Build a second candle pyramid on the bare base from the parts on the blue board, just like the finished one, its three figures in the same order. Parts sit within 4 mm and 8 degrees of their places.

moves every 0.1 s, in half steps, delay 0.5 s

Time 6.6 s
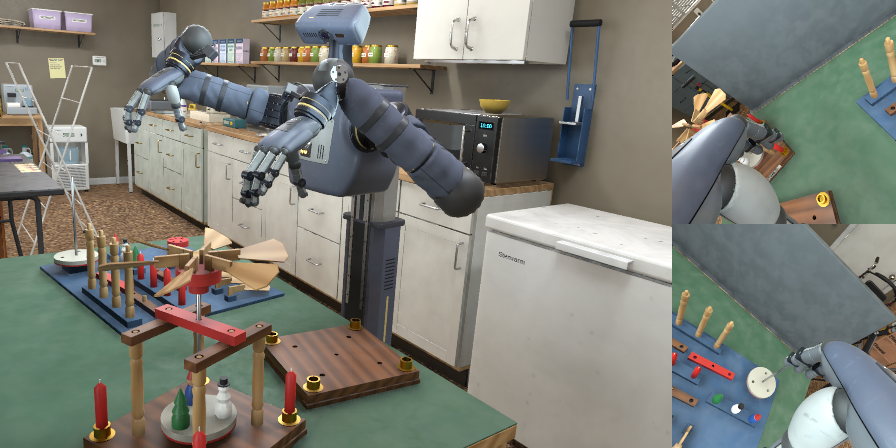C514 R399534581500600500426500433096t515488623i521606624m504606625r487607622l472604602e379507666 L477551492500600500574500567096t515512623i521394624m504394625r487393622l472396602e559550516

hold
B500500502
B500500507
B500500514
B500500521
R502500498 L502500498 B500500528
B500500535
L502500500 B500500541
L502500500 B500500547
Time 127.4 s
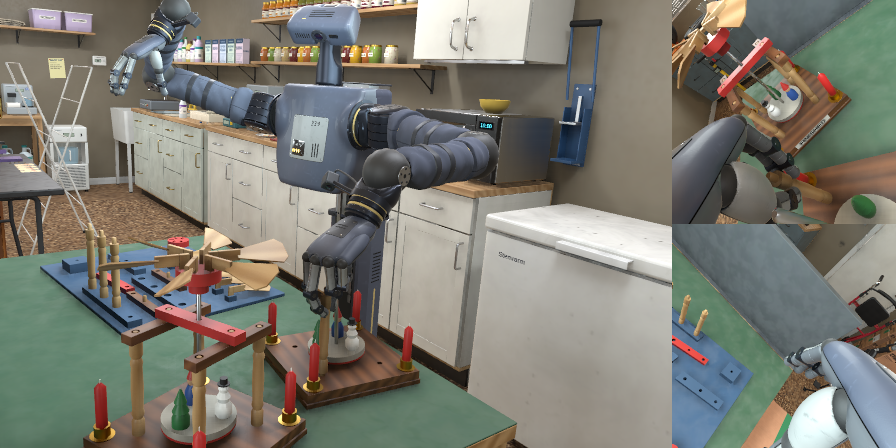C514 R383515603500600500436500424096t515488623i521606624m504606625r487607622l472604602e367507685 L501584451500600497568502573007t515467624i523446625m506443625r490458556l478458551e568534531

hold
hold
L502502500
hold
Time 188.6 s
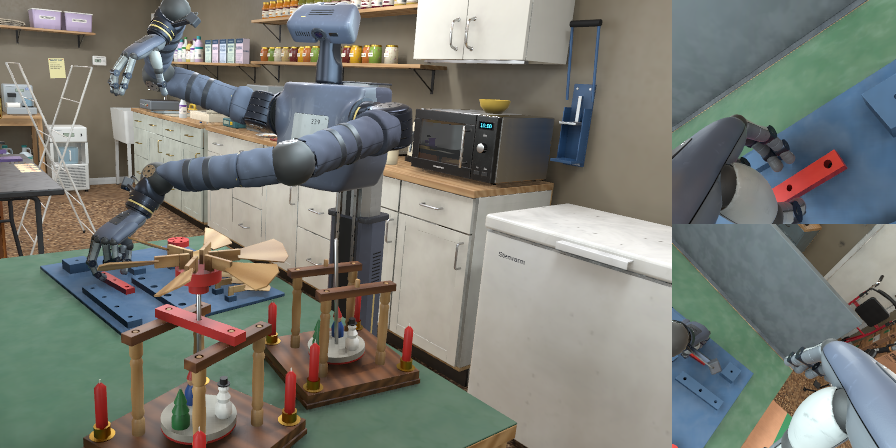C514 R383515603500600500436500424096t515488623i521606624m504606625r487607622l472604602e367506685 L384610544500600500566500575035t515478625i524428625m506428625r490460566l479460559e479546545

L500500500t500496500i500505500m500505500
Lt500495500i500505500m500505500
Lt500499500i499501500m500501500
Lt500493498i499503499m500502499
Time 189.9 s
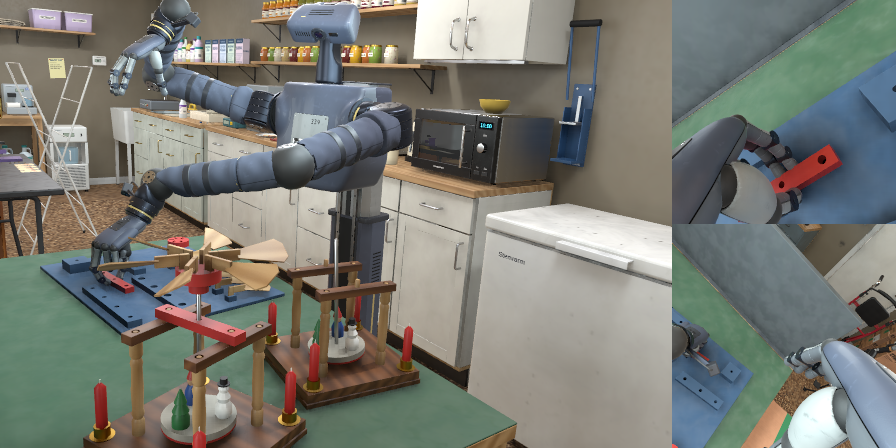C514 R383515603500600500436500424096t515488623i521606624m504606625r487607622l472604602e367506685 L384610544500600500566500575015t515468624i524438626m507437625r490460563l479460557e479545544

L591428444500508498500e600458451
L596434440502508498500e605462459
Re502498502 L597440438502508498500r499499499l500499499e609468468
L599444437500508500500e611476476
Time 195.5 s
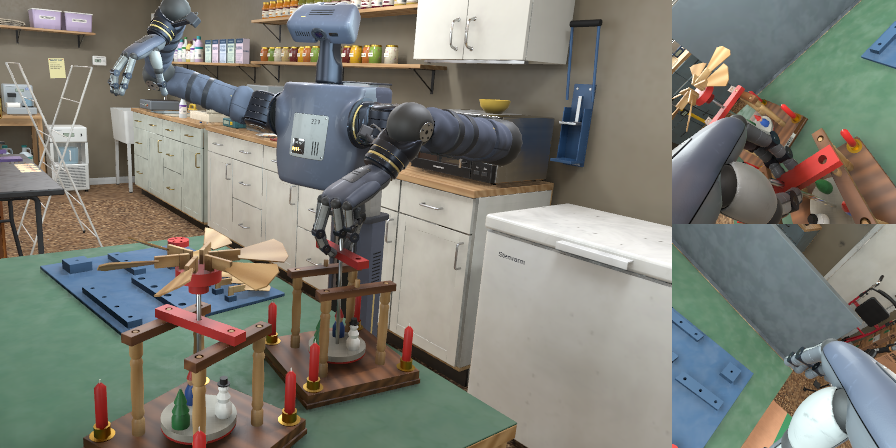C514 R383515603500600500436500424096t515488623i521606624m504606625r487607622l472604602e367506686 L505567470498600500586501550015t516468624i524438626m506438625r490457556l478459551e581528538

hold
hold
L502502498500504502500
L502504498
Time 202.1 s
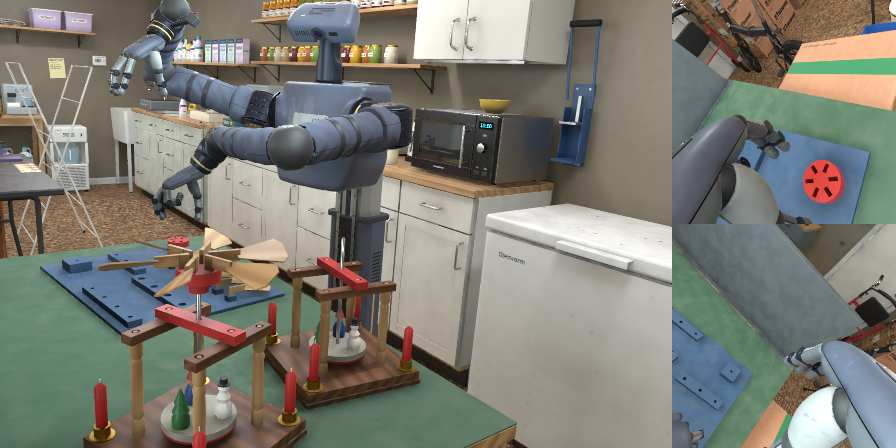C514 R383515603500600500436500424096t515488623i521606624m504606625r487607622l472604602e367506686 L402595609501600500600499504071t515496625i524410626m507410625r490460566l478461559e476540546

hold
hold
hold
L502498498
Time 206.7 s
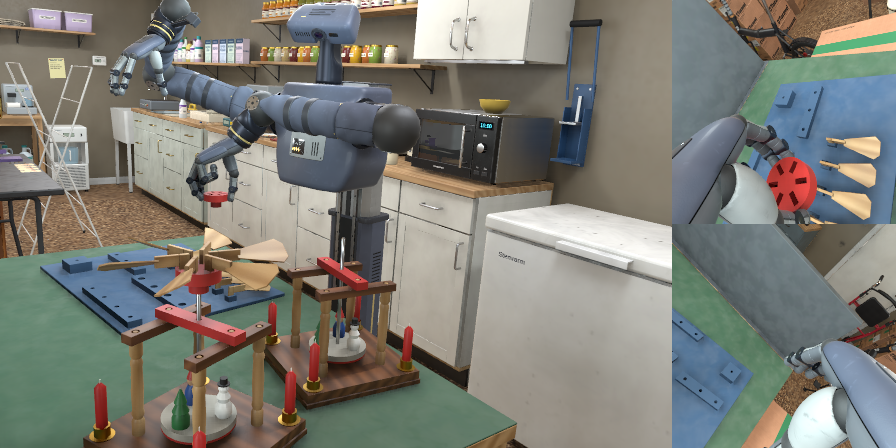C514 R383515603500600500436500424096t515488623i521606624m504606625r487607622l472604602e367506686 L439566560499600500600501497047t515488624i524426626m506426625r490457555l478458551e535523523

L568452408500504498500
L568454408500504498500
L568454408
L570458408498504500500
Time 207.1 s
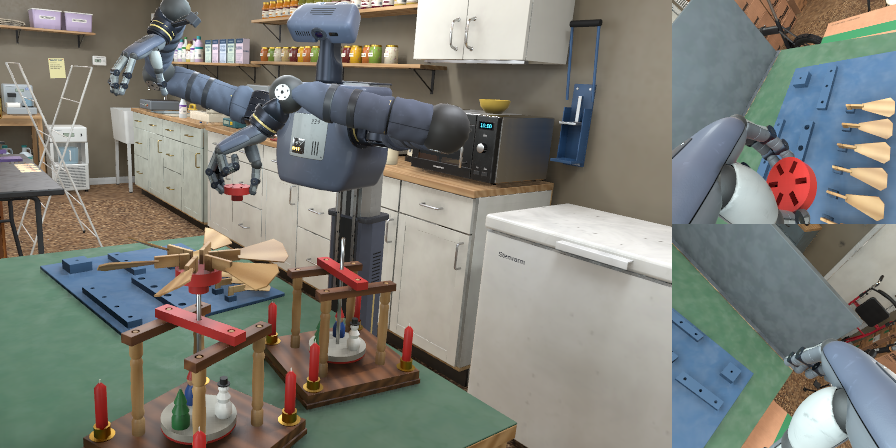C514 R383515603500600500436500424096t515488623i521606624m504606625r487607622l472604602e367506686 L454557539500600500600500494047t515488624i524426626m506426625r490457555l478458550e556522526

L571464406e520492510
L571472403500504498500
L571478403500504498500
L571490403
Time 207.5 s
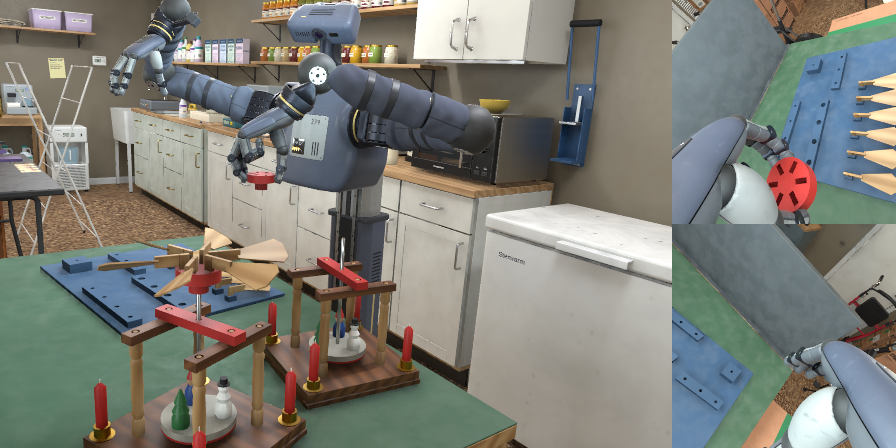C514 R383515603500600500436500424096t515488623i521606624m504606625r487607622l472604602e367506686 L469546518500600500600500492047t515488624i524426626m506426625r490457555l478458550e567522530

L574498401498504498500
L573510403
L568524408498504500500e472494486
L554540426e478498489
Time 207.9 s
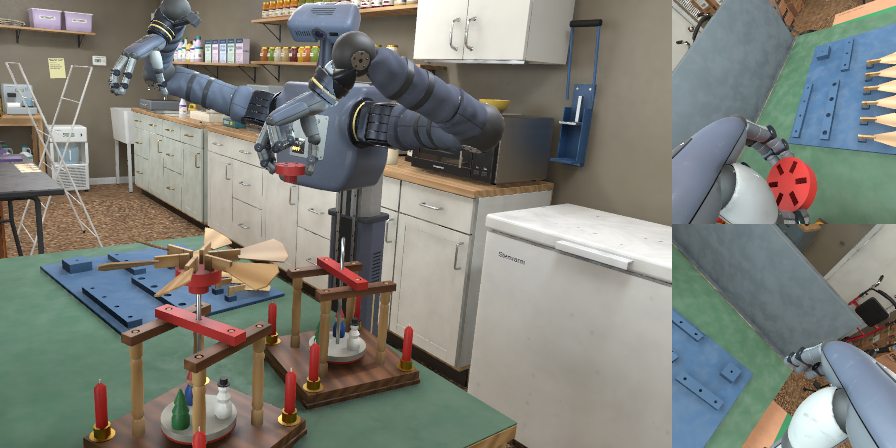C514 R383515603500600500436500424096t515488623i521606624m504606625r487607622l472604602e367506686 L485539497499600500599501489047t515488624i524426626m506426625r490457555l478458550e569521531

L538550447498502498500
L520550472
L506542491
L500524498
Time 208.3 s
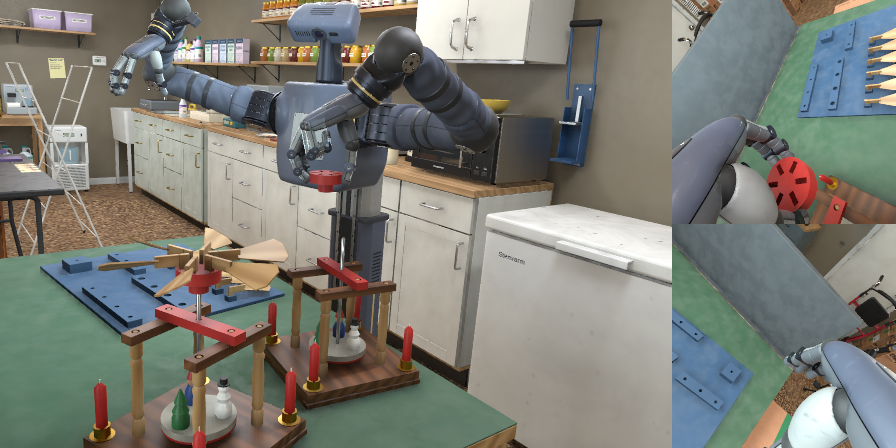C514 R383515603500600500436500424096t515488623i521606624m504606625r487607622l472604602e367506686 L501541475499600500599501486047t515488624i524426626m506426625r490457555l478458550e565521530

hold
hold
hold
hold
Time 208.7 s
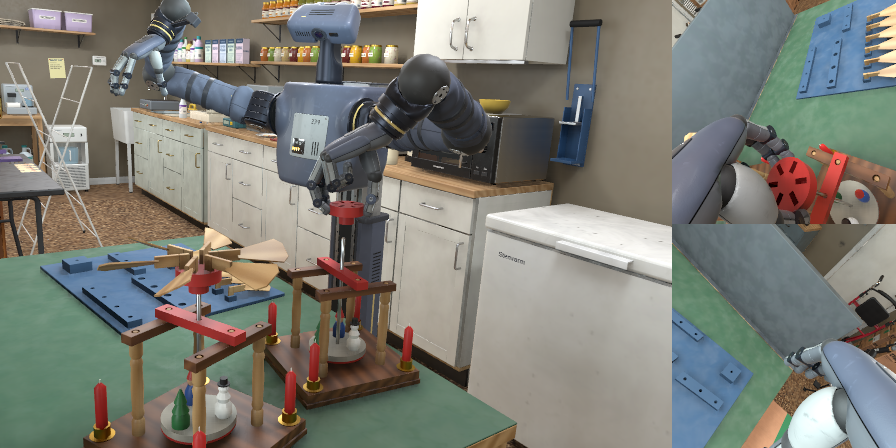C514 R383515603500600500436500424096t515488623i521606624m504606625r487607622l472604602e367506686 L507552468500600500599500485047t515488624i524426626m506426625r490457555l478458550e563523529

hold
L500500502
hold
hold
hold
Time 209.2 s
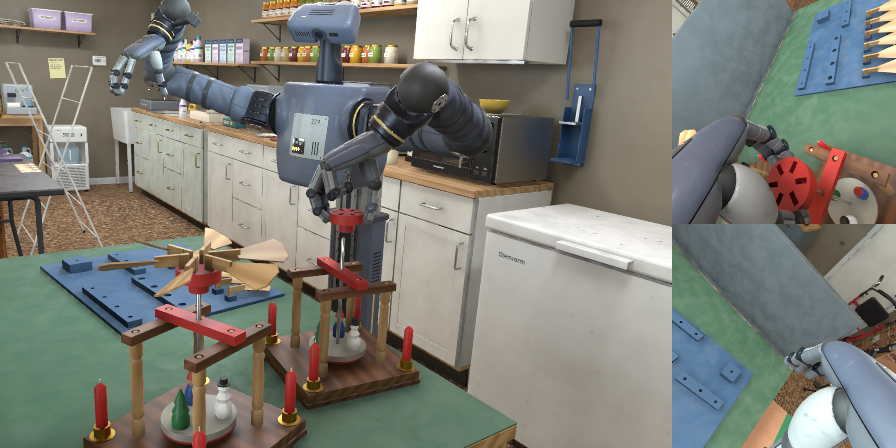C514 R383515603500600500436500424096t515488623i521606624m504606625r487607622l472604602e367506686 L506552468500600500599500485047t515488624i524426626m506426625r490457555l478458550e563523529

L498500502
L496500501502502500500
L496500501502502502500
L496502501502502502500
L498504500
L498506500500502500500
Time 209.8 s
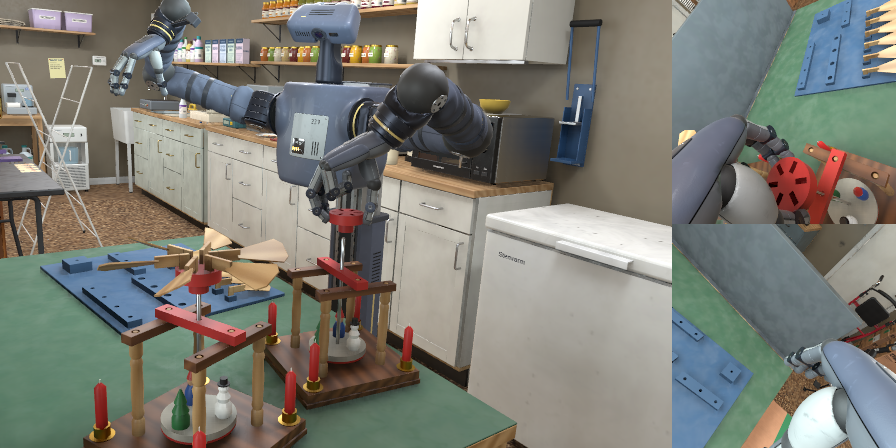C514 R383515603500600500436500424096t515488623i521606624m504606625r487607622l472604602e367506686 L506553468500600500599500485047t515488624i524426626m506426625r490457555l478458550e563523529

L500508500
L502508500
L502508500
L500510502
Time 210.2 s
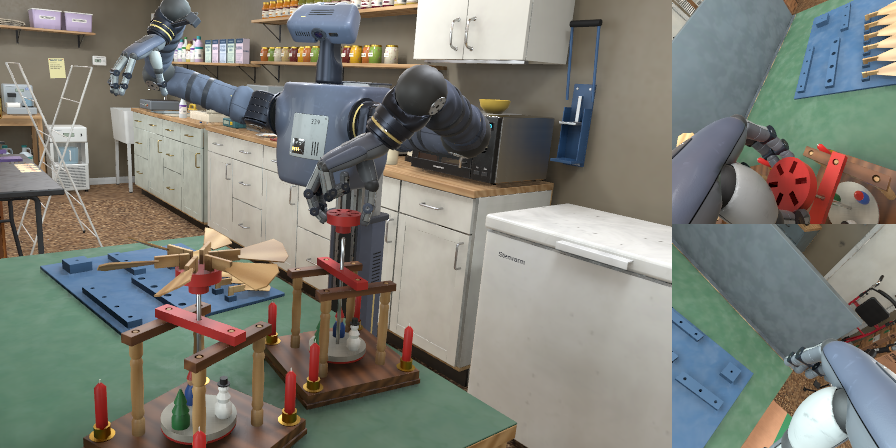C514 R383515603500600500436500424096t515488623i521606624m504606625r487607622l472604602e367506686 L505553468499600501599501484047t515488624i524426626m506426625r490457555l478458550e562524528

L500510502
L500508500
L500508500
L500508500
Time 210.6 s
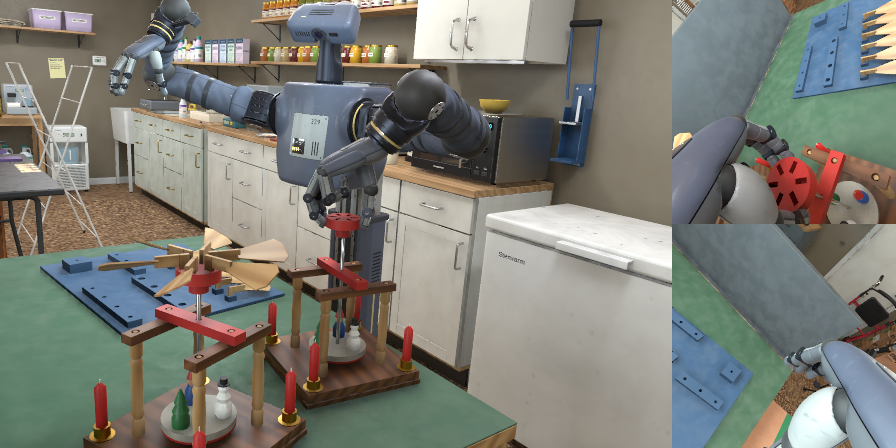C514 R383515603500600500436500424096t515488623i521606624m504606625r487607622l472604602e367506686 L505555468499600501599501483047t515488624i524426626m506426625r490457555l478458550e562524528

L500508500
L500508500
L500506502
hold
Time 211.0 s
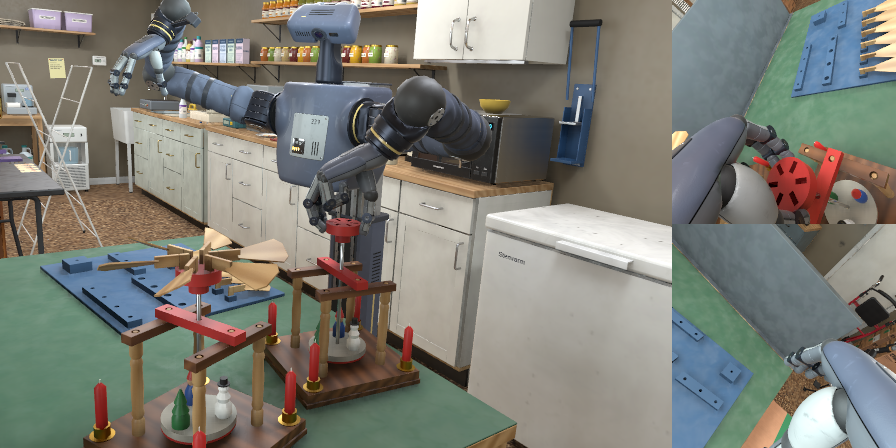C514 R383515603500600500436500424096t515488623i521606624m504606625r487607622l472604602e367506686 L505557468499600501599501483047t515488624i524426626m506426625r490457555l478458550e563525528

L500500500
Lt502484499i499509498
hold
Lt501492500i499504499m500504499
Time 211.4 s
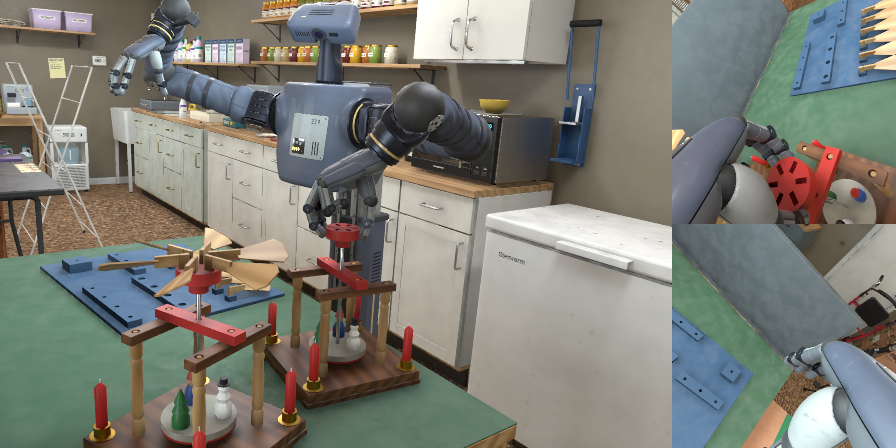C514 R383515603500600500436500424096t515488623i521606624m504606625r487607622l472604602e367506686 L505559468499600501599501483047t515488624i524426626m506426625r490457555l478458550e563526529

Lt500499500i500499500m500499500
Lt499501500i500498500m500498500
Lt500502500i500497500m500497500
Lt500503500i500496500m500496500
Lt500507500i500489500m500490500r500501502l500501501
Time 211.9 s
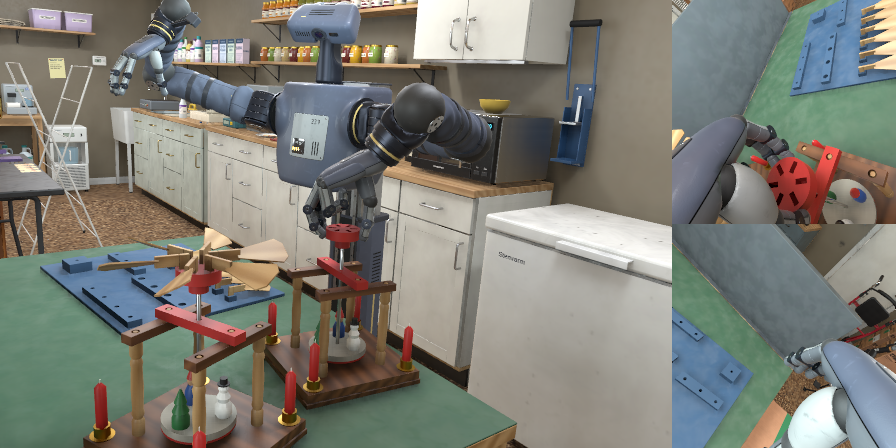C514 R383515603500600500436500424096t515488623i521606624m504606625r487607622l472604602e367506686 L505559468499600501599501483047t515489625i524427626m506427625r490457555l478458550e563526528

Li500488500m500488500r500504504l501503503
Lt500502500r500501505l500502504
Lm500496500r500501504l501502506
Lr500500506
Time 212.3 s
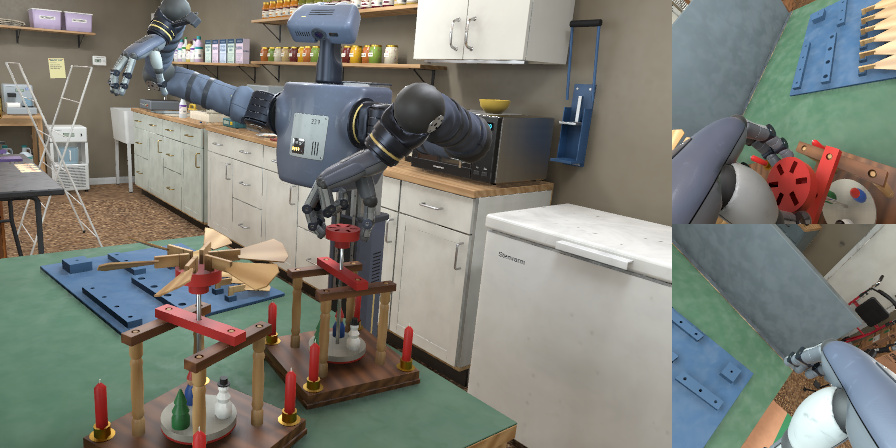C514 R383515603500600500436500424096t515488623i521606624m504606625r487607622l472604602e367506686 L505559468499600501599501483053t515491625i524423626m506423625r490457555l478458550e563526528

L500490500l501500504
L500472500r500500504l500500502
L497454504m500501500r500500502l500500502
L494444509500502500500t500495500i500503500m500503500r499500500l501500500
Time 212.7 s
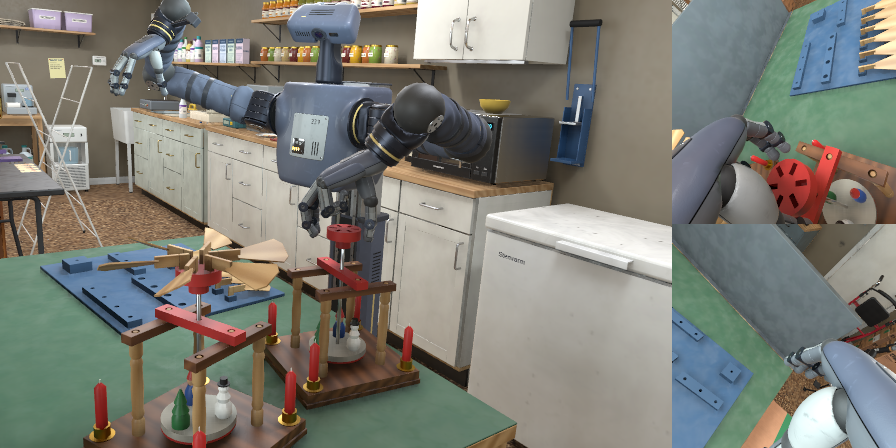C514 R383515603500600500436500424096t515488623i521606624m504606625r487607622l472604602e367506686 L505559468499600501599501483069t515496625i524412626m506412625r490459560l478461555e563526528

L480444526500508500500t500494500i500507500m500507500r500500501l501500501
L458450553500514500500t500490500i500511500m500510500e504480503
L440468573500520500500t500490500i500511500m500512500l500500501
L431492588500524500500t500490500i500512500m500512500
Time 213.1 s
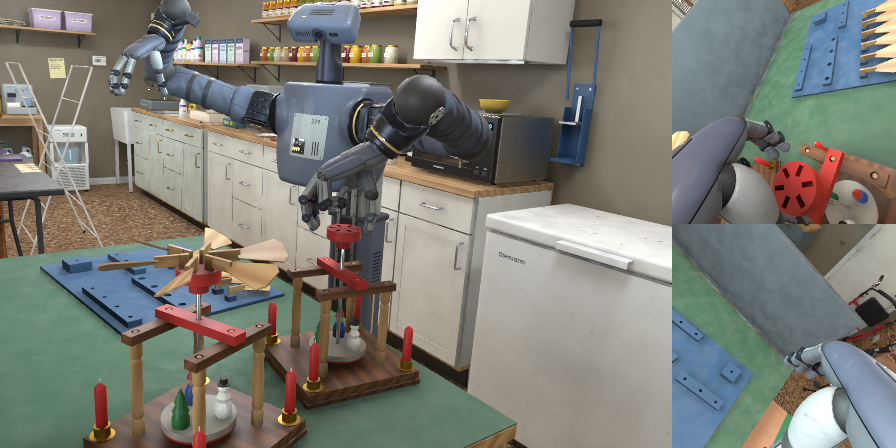C514 R383515603500600500436500424096t515488623i521606624m504606625r487607622l472604602e367506686 L505553468499600501599501483068t515495625i524411626m506412626r490459565l478461559e562524528

L425518593500526500500t500490500i500513500m500513500
L428538589500526500500t500490500i500506500m500506500
L431556584502526500500t500490500i500506500m500506500e495518497
L434570580502524500500t500497499i500504499m500503499r500500499l500500499e491516496
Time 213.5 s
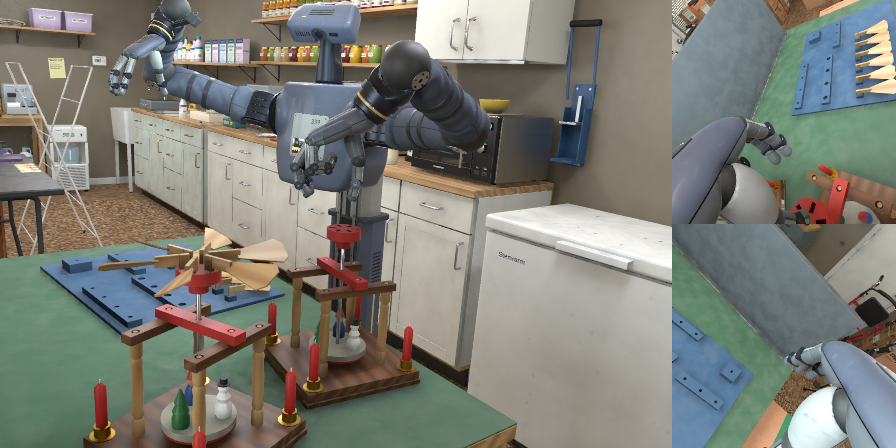C514 R383515603500600500436500424096t515488623i521606624m504606625r487607622l472604602e367506686 L497543479499600500596501473049t515486625i524422626m506422626r490460566l479461560e562521528

L437576579500522500500t501494498i499507499m500507498r500500498l500500498
L437578577500520500500t500498499i500502499m500501499r500501500l500500499
L440580573502520500500t500493499i500502500m500502500r500500499
L444586570500520502500t500489498i500503499m500503499r500500497l501499498
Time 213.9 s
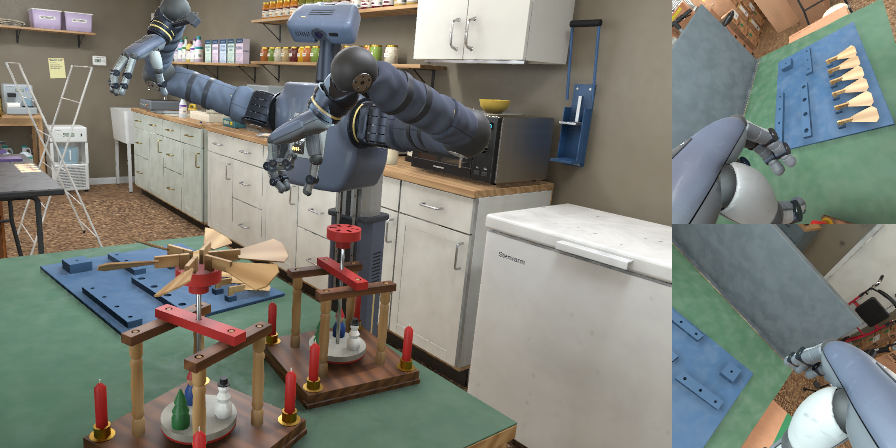C514 R383515603500600500436500424096t515488623i521606624m504606625r487607622l472604602e367506686 L481550499500600500589500455027t515474625i524432626m506433626r490459566l479461560e562524528

L447590567500518502500t500501500i500499500m500500501r500500501l500500501e463526490
L450594563500518500500t500505502i500498501m500498501
L456594552500516502500t500507502r500500502
L467594540500512502500
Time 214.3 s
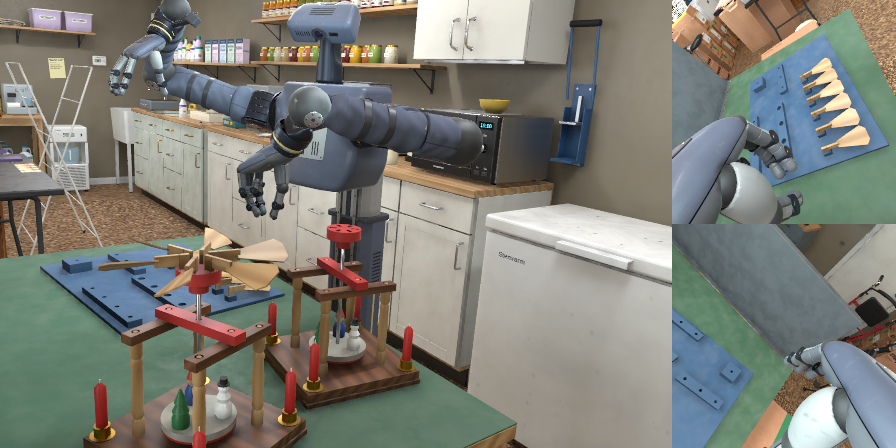C514 R383515603500600500436500424096t515488623i521606624m504606625r487607622l472604602e367506686 L467568516501600500581500441017t515470623i524437625m506437624r490460565l478461559e557530526

L480582526500506500500m500499500
L493560513500502500500
L499534504
L500512500
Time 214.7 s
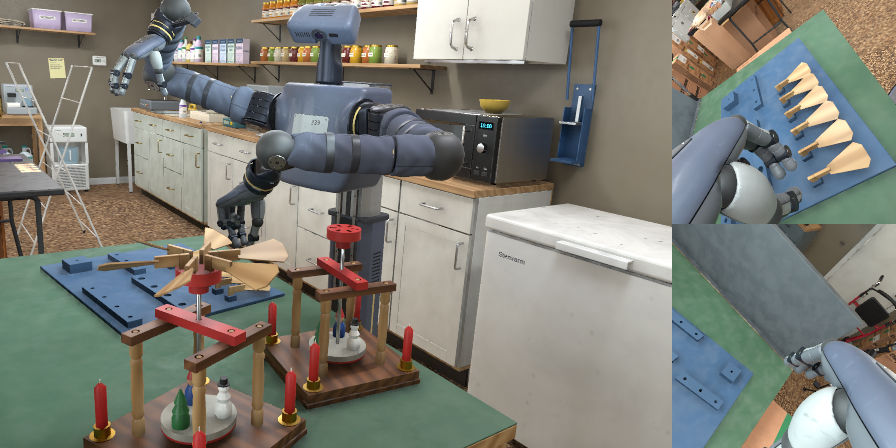C514 R383515603500600500436500424096t515488623i521606624m504606625r487607622l472604602e367506685 L456588529500600500572500430019t515470624i524436626m506437625r490460566l478461559e548537524

hold
hold
L500512500
L500526500
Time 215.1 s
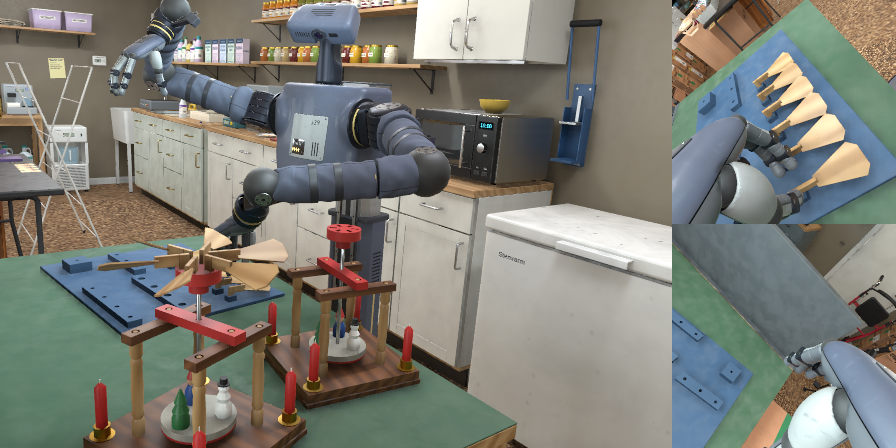C514 R383515603500600500436500424096t515488623i521606624m504606625r487607622l472604602e367506685 L454602533500600500570500428019t515470624i524436626m506436625r490460566l478461560e545543525

L500530500500502500500e496506501
L500526500t500496500i500505500m500504500
L500516500t500495500i500506500m500505500
L502506500t500495500i500506500m500505500
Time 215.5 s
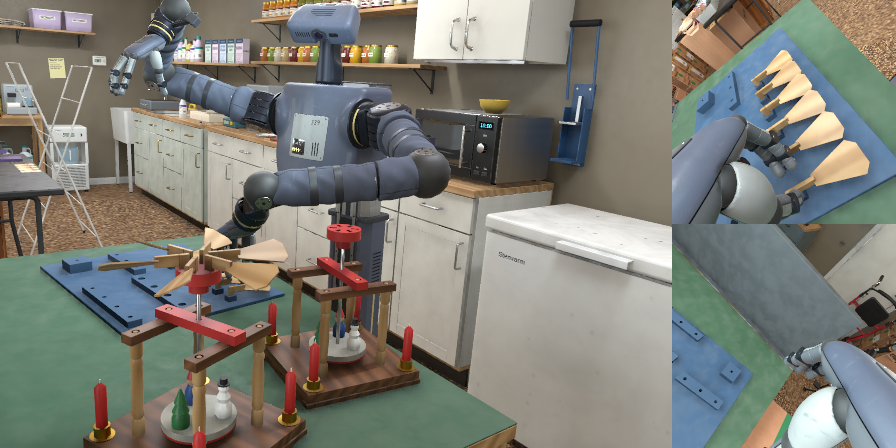C514 R383515603500600500436500424096t515488623i521606624m504606625r487607622l472604602e367506685 L453603533500600500570500428019t515470624i524436626m506436625r490460566l478461560e545544525

Lt500495500i500507500m500505500
Lt500495500i500506500m500505500
Li500507499m500505500
Lt499495500i500504499m500505500
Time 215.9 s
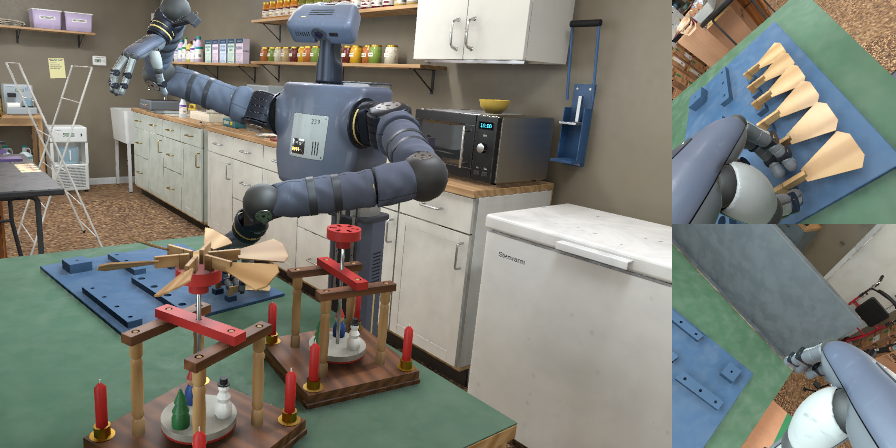C514 R383515603500600500436500424096t515488623i521606624m504606625r487607622l472604602e367506686 L453609533500600500569500428013t515468624i524440626m506439625r490460566l478461560e544545525

Lt500498499m500501499
Lt501492497i499504498m500502498r500500499l501500499
Lt502487495i498507498m499505497r500500497l501500497
L500498500t502484494i498508497m499506497
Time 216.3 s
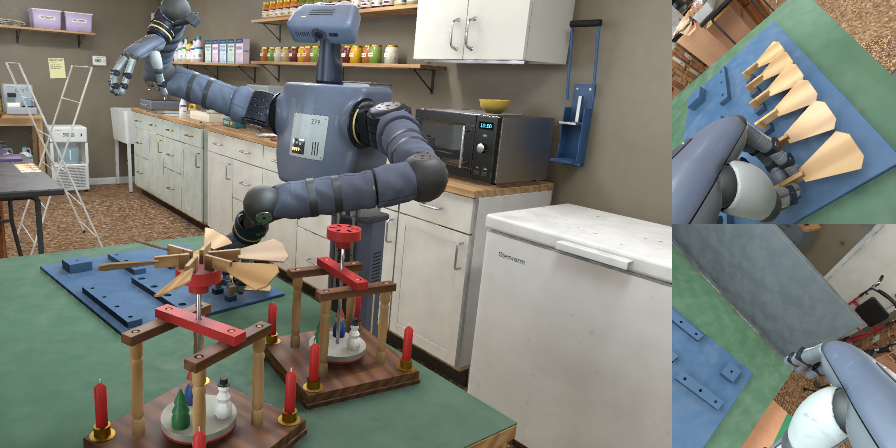C514 R383515603500600500436500424096t515488623i521606624m504606625r487607622l472604602e367506686 L454609533500600500569500428003t515463625i524446626m506444626r490460566l478461560e544545525

L500488500r500500497
L500472500m500506497r500500497l501499497
L502452498500498500500
L508434491500494500500i497508497r500500497
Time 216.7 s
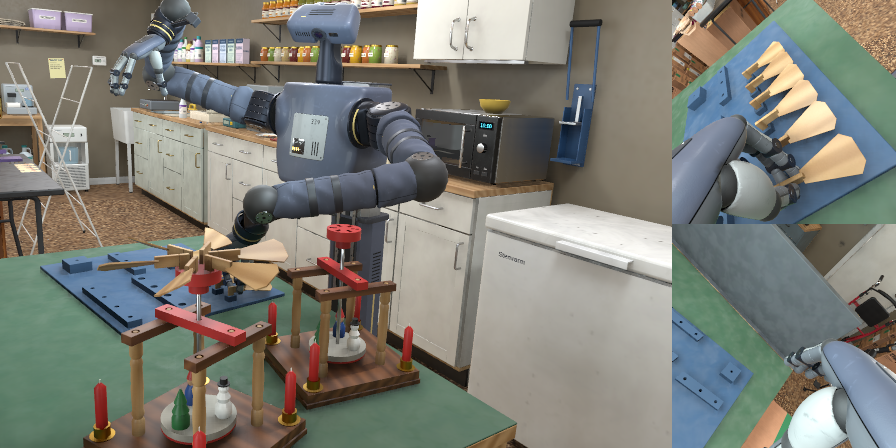C514 R383515603500600500436500424096t515488623i521606624m504606625r487607622l472604602e367506686 L454609533500600500569500428001t515462624i524447626m506445625r490460565l479461558e544545525

L519416477502486500500r500500497l500500498
L533402462502476500500e546454504
L543398452502468500500t502486495r500499497l500500498e554450507
L551402443504462499500
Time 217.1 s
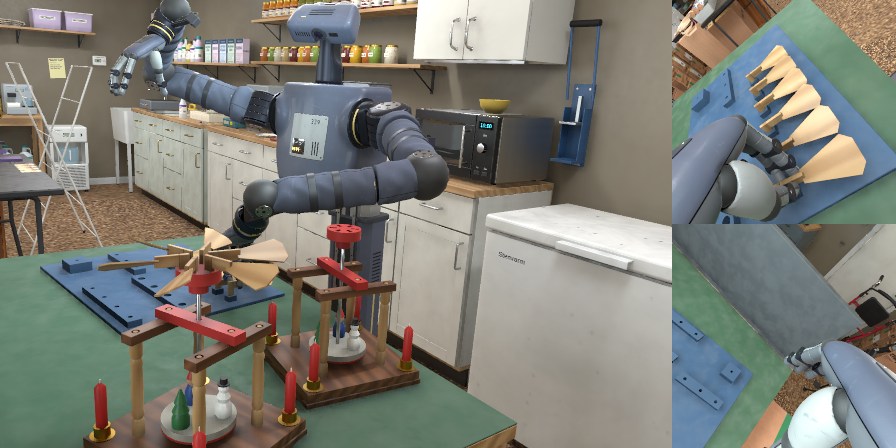C514 R383515603500600500436500424096t515488623i521606624m504606625r487607622l472604602e367506686 L454603533500600500570500428000t515462624i525448626m507445625r490460561l479460555e545543525

L556406438504458499500
L557408434504456501500r499499499l500499499
L557412434504458501500
L557410434504458501500
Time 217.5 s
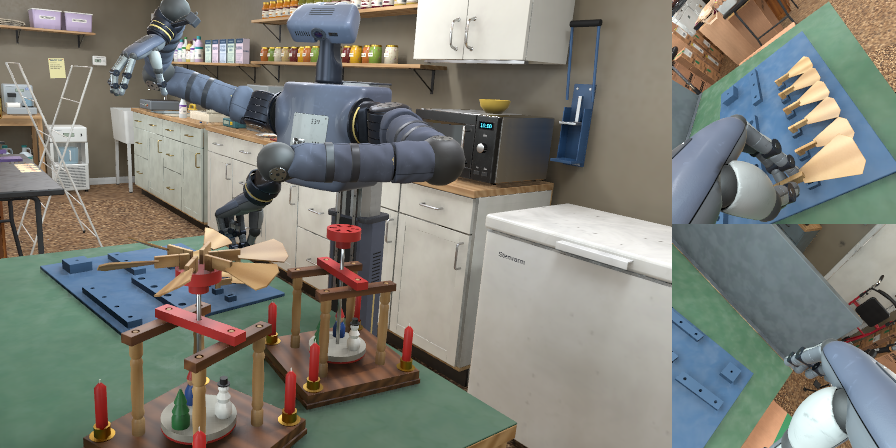C514 R383515603500600500436500424096t515488623i521606624m504606625r487607622l472604602e367506685 L460583525499600501581501441000t515462624i524447626m507445625r491460558l479460553e554534526

L557408434502458500500r500498499l500499499e533470517
L557412434502458500500
L562420429502456500500
L569436423502450500500
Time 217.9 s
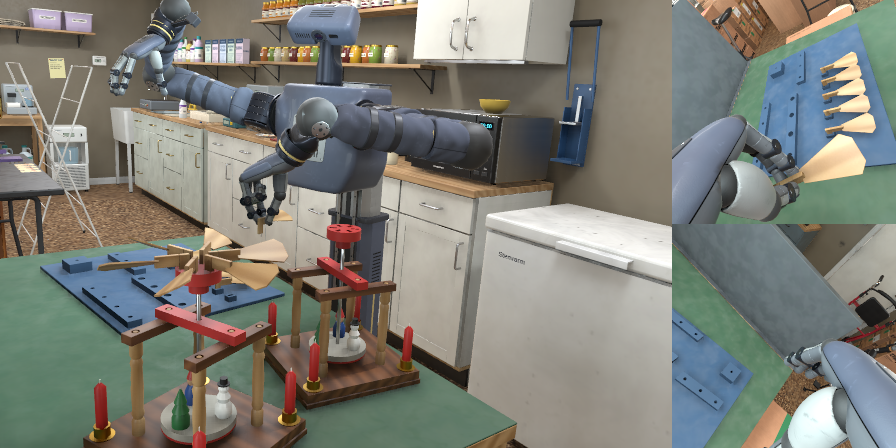C514 R383515603500600500436500424096t515488623i521606624m504606625r487607622l472604602e367506685 L473562511498600504595503470000t515462624i524447626m507446625r490459557l479459551e566528530

L573462415502446502500
L573490415502446502500
L559520433502456502500
L538542453500468500500
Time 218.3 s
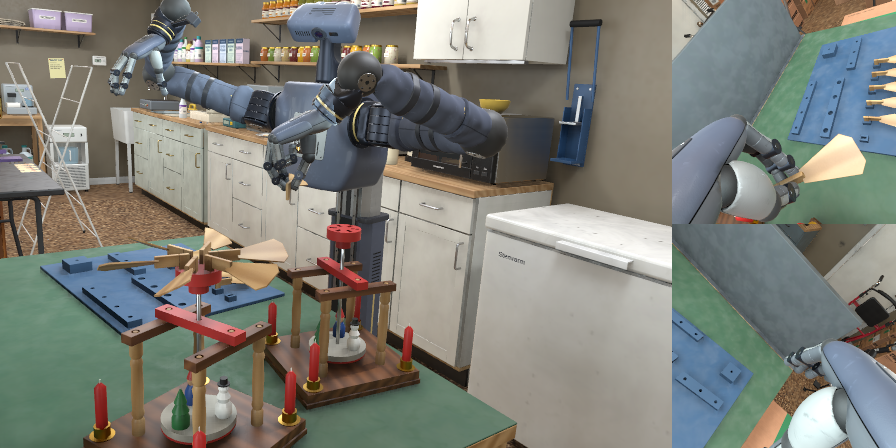C514 R383515603500600500436500424096t515488623i521606624m504606625r487607622l472604602e367506686 L486543496496600505600504503000t515462624i524447626m507446625r490457556l478458551e572523533

L519548475498482500500
L506542491
L500524500
hold
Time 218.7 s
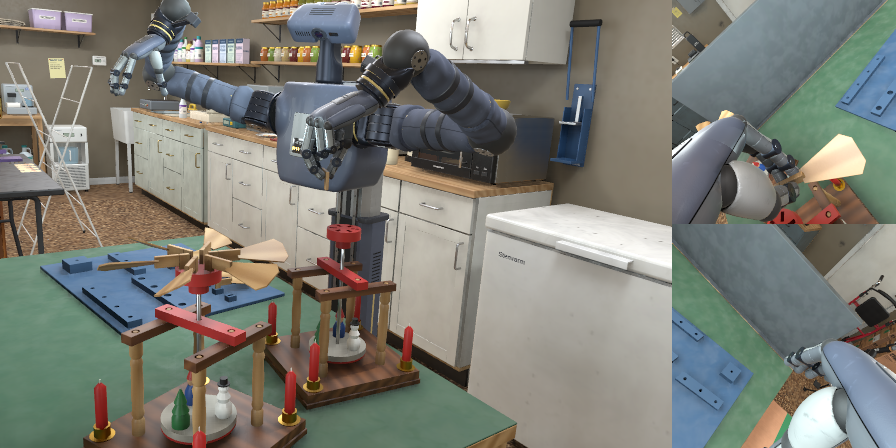C514 R383515603500600500436500424096t515488623i521606624m504606625r487607622l472604602e367506686 L500540478492600505591506541000t515462624i524447626m507446625r490457556l478458550e578523536

hold
hold
L498500500500496500500
L498500500500494500500
